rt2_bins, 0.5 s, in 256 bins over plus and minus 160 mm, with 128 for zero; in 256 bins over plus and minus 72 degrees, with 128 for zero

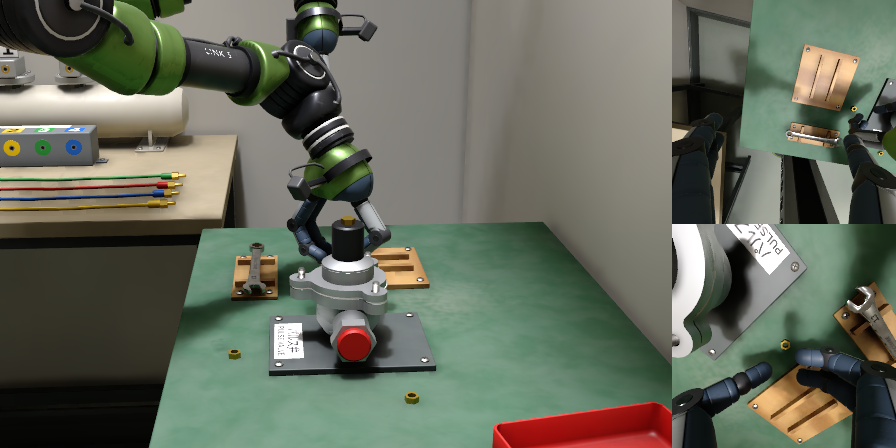R 435 27 54, 0 -1 -100, -79 61 0, 22, tips 0 -20 129, 12 19 131, -12 19 131. L 419 226 203, 0 -1 -100, 11 -99 1, 126, tips 0 75 145, 12 -74 147, -12 -74 147. Base. Camera 366 -1021 457, 6 95 -32, 100 -6 0

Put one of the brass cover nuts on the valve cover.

0 127 128 120 128 128 128 211 128 128 128 128 128 128 128 128 128 128 128 128 128 128 128 0 128 128 128 128 128 128 128 128 128 128 128 128
